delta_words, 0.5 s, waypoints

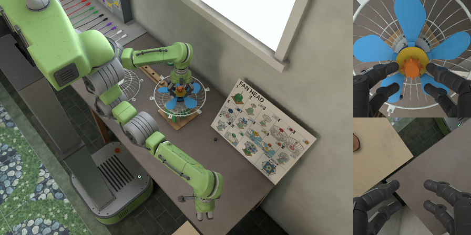R 96 1142 327, 0 100 1, -12 -1 99, 36, tips 19 -26 147, 18 26 146, -18 26 147, -18 -26 147. L 18 1145 871, -1 100 0, 100 1 3, 40, tips 19 28 147, 18 -28 147, -18 -28 146, -18 28 147. Base. Camera 1350, 0 84 54, 100 0 0

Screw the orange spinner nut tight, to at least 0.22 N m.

R right 0 tipaway 0 open 1t500500500i500500500m500500500r500501500 L right 15 away 10 ccw 64t500500500i500499500m500500500r500500500 B500500500
